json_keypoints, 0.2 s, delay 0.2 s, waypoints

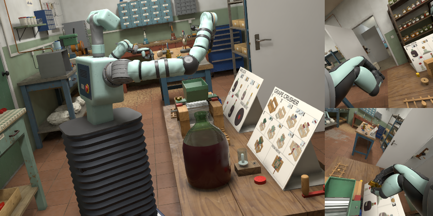R 590 -176 1172, -15 24 -96, 82 57 2, 10, tips 13 27 104, 20 50 105, 5 50 105. L 485 313 1120, 31 -40 -86, -92 8 -38, 0, tips 18 -37 67, 15 -39 104, 5 -37 62. Base. Camera -462 -1693 1409, 42 87 -27, 87 -47 -15
{"right": {"points": [607.5, -204.5, 1287.5, 577.6, -184.7, 1172.0, 602.4, -167.5, 1172.4], "thumb": [12.7, 27.4, 104.3], "index": [20.3, 50.2, 104.6], "middle": [4.9, 50.1, 104.9]}, "left": {"points": [446.9, 361.9, 1223.4, 475.4, 314.3, 1116.5, 493.9, 312.7, 1124.0], "thumb": [18.0, -36.9, 67.5], "index": [14.6, -39.4, 104.4], "middle": [5.2, -36.8, 62.5]}, "base": [0.0, 0.0, 0.000]}

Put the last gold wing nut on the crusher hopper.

{"right": {"points": [606.3, -205.3, 1287.2, 581.7, -182.2, 1171.6, 598.2, -171.1, 1172.1], "thumb": [13.5, 37.3, 101.4], "index": [19.4, 46.3, 103.3], "middle": [5.5, 45.6, 103.5]}, "left": {"thumb": [18.9, -37.3, 67.8], "index": [14.3, -40.1, 104.9], "middle": [5.2, -36.8, 62.4]}, "base": [0.3, -0.3, 0.001]}
